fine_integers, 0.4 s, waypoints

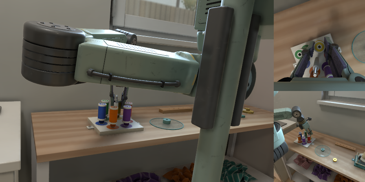R 624 80 80, 38 -14 -91, -34 -94 0, 26. Base. Camera -125 406 280, 87 -47 -18, -46 -88 9
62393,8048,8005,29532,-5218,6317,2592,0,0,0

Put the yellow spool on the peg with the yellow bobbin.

62383,8050,7909,29613,-5259,6283,3710,-12,-18,0
